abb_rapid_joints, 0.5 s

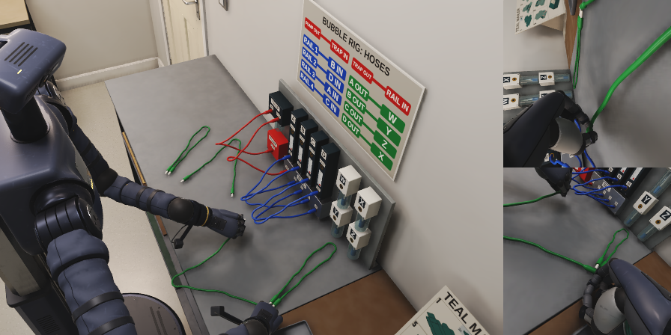R joints 11 76 -46 97 106 -29 -41, 411 -376 5, -9 13 -99, 81 58 0, 0, tips 17 39 106, 19 51 108, 7 44 68, -10 41 61, -21 40 55. L joints 13 -1 -54 94 -29 -59 -13, 498 -72 36, 64 37 -68, -50 87 0, 0, tips 16 -36 125, 16 -56 125, 7 -45 63, -10 -43 56, -22 -42 51. Torso joints 790. Base. Camera 170 -858 1157, 30 64 -71, 90 -43 0
T_ROB_R: MoveAbsJ [10.7,76.5,-45.8,97.0,106.1,-28.7,-40.9], vmax, fine, tool0;
T_ROB_R: g_MoveTo 0.0;
T_ROB_R: Set_thumb [17.4,39.4,106.0];
T_ROB_R: Set_index [19.2,50.8,107.8];
T_ROB_R: Set_middle [6.6,43.8,68.5];
T_ROB_R: Set_ring [-9.7,40.9,61.0];
T_ROB_R: Set_little [-21.3,40.1,55.3];
T_ROB_L: MoveAbsJ [13.1,-0.6,-54.5,94.5,-28.7,-59.3,-13.4], vmax, fine, tool0;
T_ROB_L: g_MoveTo 0.0;
T_ROB_L: Set_thumb [16.1,-36.3,124.5];
T_ROB_L: Set_index [16.1,-55.7,125.0];
T_ROB_L: Set_middle [6.6,-44.7,62.8];
T_ROB_L: Set_ring [-10.3,-43.1,56.2];
T_ROB_L: Set_little [-21.8,-41.8,51.1];
Set_torso [790.5];
Set_base [0.0,0.0,0.0];

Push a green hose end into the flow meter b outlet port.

T_ROB_R: MoveAbsJ [11.6,76.0,-46.9,96.3,106.0,-28.7,-40.8], vmax, fine, tool0;
T_ROB_R: g_MoveTo 0.1;
T_ROB_R: Set_thumb [17.3,34.4,106.4];
T_ROB_R: Set_index [18.3,58.0,107.7];
T_ROB_R: Set_middle [6.6,43.3,71.4];
T_ROB_R: Set_ring [-9.7,40.9,62.5];
T_ROB_R: Set_little [-21.3,39.6,57.3];
T_ROB_L: MoveAbsJ [13.1,-0.6,-54.5,94.4,-28.7,-59.3,-13.4], vmax, fine, tool0;
T_ROB_L: g_MoveTo 0.2;
T_ROB_L: Set_thumb [20.3,-63.1,113.2];
T_ROB_L: Set_index [22.0,-28.5,110.4];
T_ROB_L: Set_middle [6.5,-44.9,63.1];
T_ROB_L: Set_ring [-10.4,-43.4,56.0];
T_ROB_L: Set_little [-21.1,-41.0,51.9];
